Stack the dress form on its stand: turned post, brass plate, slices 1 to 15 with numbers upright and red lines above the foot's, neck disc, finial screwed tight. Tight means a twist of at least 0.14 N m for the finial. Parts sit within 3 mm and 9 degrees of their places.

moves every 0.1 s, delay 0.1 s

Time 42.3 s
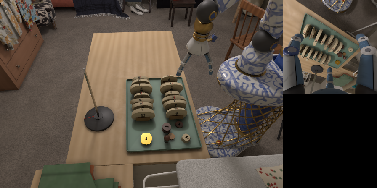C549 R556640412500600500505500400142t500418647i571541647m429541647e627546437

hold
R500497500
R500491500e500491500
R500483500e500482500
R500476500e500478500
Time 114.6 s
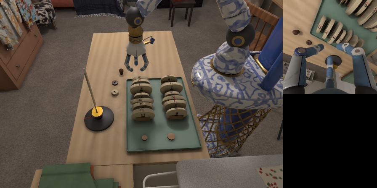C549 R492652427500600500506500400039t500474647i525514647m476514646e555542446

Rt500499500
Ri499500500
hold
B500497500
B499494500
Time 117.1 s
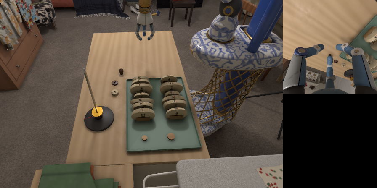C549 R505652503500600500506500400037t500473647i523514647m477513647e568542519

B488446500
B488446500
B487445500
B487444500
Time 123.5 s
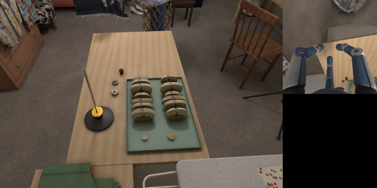C549 R430652603500600500582500442037t500473647i523514647m477513647e457542665

B526467533
B523471529
B520476525
B516480520
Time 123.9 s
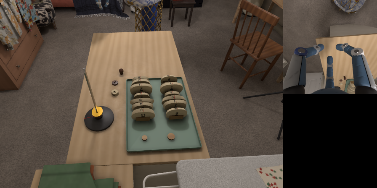C549 R424652596500600500586500449037t500473647i523514647m477513647e444542659

B512485515
B508490510
B504495505
B502497503
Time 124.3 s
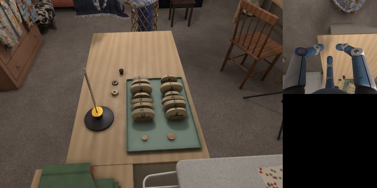C549 R422652593500600500588500452037t500473647i523514647m477513647e440542656

B503495504
B505490507
B508485511
B510480514
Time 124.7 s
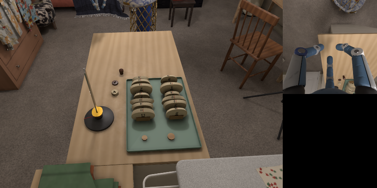C549 R419652591500600500589500454037t500473647i523514647m477513647e436542655

B513474518
B516469522
B519465525
B521461528
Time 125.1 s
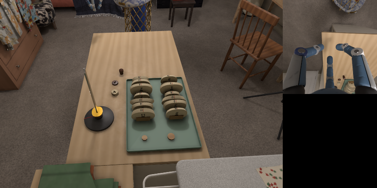C549 R412652587500600500591500459037t500473647i523514647m477513647e424542652

B524456531
B526453534
B528449537
B530446539
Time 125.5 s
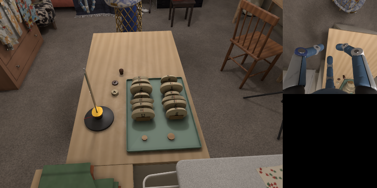C549 R400652579500600500595500469037t500473647i523514647m477513647e406542645

B531444540
B533441542
B533440543
B534439544
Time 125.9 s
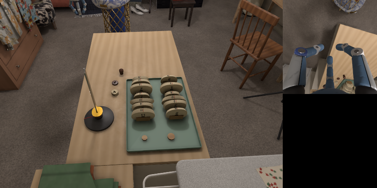C549 R387652568500600500598500481037t500473647i523514647m477513647e384542634

B536437546
B536436547
B536435547
B535436545
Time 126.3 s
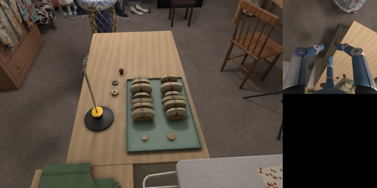C549 R375652554500600500600500495037t500473647i523514647m477513647e363542619

B536436546
B535438545
B534439544
B533441543
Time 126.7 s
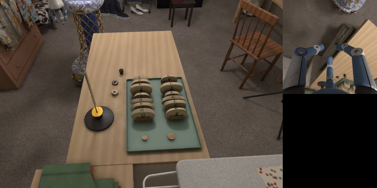C549 R364652538500600500600500509037t500473647i523514647m477513647e343542601

B531443541
B530445539
B529448537
B527452535
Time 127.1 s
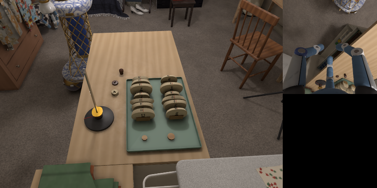C549 R356652522500600501597500522037t500473647i523514647m477513647e329542583

B524456532
B522459529
B520463526
B517467523
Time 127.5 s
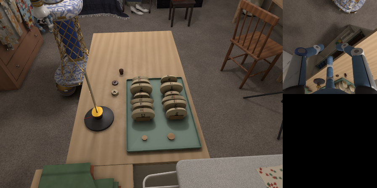C549 R352652511500600501595500531037t500473647i523514647m477513647e319542569

B515472520
B512477516
B509482513
B507487509
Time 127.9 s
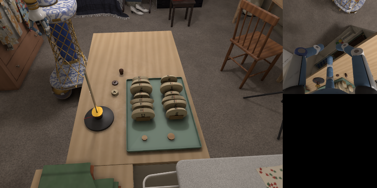C549 R351652505500600501594500535037t500473647i523514647m477513647e314542560

B504493505
hold
hold
hold
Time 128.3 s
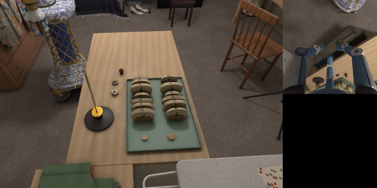C549 R351652504500600500593500536037t500473647i523514647m477513647e314542559

hold
hold
B502498503
B505495507
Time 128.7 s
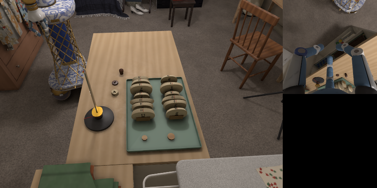C549 R351652504500600500593500536037t500473647i523514647m477513647e314542558

B509492511
B513490515
B516487520
B519484524
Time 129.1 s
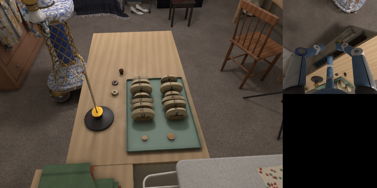C549 R354652499500600500592500540037t500473647i523514647m477513647e315542552

B522481528
B525479531
B528476535
B531474538
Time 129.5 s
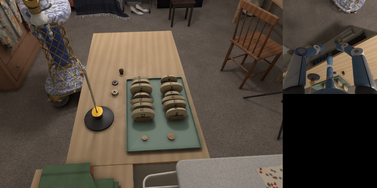C549 R362652489500600500587500550037t500473647i523514647m477513647e317542539

B534471542
B537470545
B539468548
B541467550
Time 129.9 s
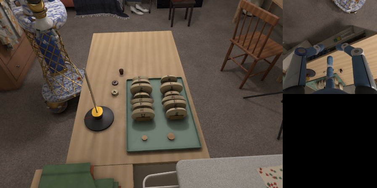C549 R375652477500600500579500561037t500473647i523514647m477513647e322542521

B543465553
B544464554
B546463556
B548462558
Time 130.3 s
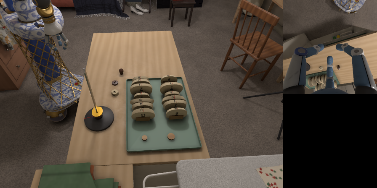C549 R389652466500600500569500572037t500473647i523514647m477513647e332542500

B549461560
B549461560
B550460560
B549460559
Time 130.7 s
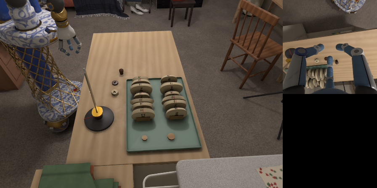C549 R409652456500600500555500584037t500473647i523514647m477513647e347542479

B549460560
B549461560
B549462559
B548462558
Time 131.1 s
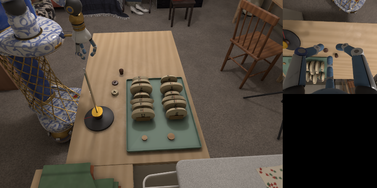C549 R431652450500600500539500592037t500473647i523514647m477513647e366542461

B547462557
B545463556
B544465554
B542466551
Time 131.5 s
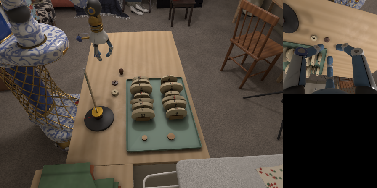C549 R451652448500600500523500597037t500473647i523514647m477513647e385542448

B540467548
B536470545
B534472543
B533473540
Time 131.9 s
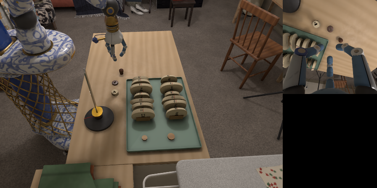C549 R468652449500600500509500600037t500473647i523514647m477513647e403542439

B530475536
B526478532
B523480529
B520483525
